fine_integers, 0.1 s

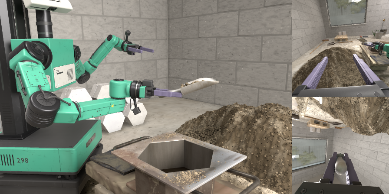R 615 -171 451, 99 -11 -9, 11 99 -1, 21. L 455 340 592, 77 -61 -17, -62 -79 0, 80. Camera 580 -1072 633, -9 97 -21, 100 9 -3
61460,-17054,45073,829,16559,-978,2141,45467,33968,59228,20109,-6939,16883,8000

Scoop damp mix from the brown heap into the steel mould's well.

60491,-22017,45345,1470,16990,-1747,0,45450,33987,59264,20127,-6951,16885,8000
